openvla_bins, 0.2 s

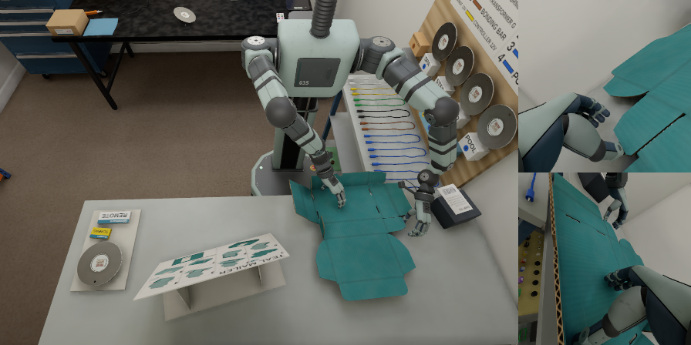R 301 98 1098, 1 66 75, 69 54 -48, 81, tips 13 -11 102, 18 89 104, 3 88 106, -11 91 102. L 567 211 1019, -31 74 59, -6 -64 77, 44, tips 12 -11 105, 18 -68 105, 3 -68 105, -10 -68 102. Base. Camera 1874, 0 -50 -86

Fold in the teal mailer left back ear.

128 128 129 133 127 128 230 128 128 128 128 128 128 128 129 128 128 128 128 124 129 127 128 128 128 140 128 128 128 128 128 128 128 128 128 128 128 128 128 128 128
